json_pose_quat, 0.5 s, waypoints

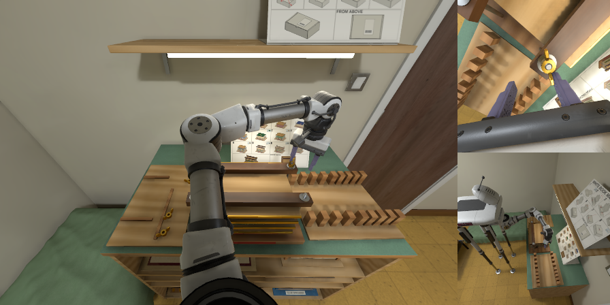R 699 -274 207, -1 1 -100, 62 79 0, 61. Base. Head 0 39. Camera 256 0 614, 78 0 -63, 0 -100 0
{"arm": {"position": [0.699, -0.274, 0.207], "rotation": [0.005, -0.326, -0.945, -0.004], "gripper": 0.061}, "base": [0.000, 0.000, 0.000], "head": [0.000, 0.680]}

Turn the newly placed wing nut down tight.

{"arm": {"position": [0.659, -0.267, 0.208], "rotation": [0.002, -0.178, -0.984, -0.003], "gripper": 0.060}}
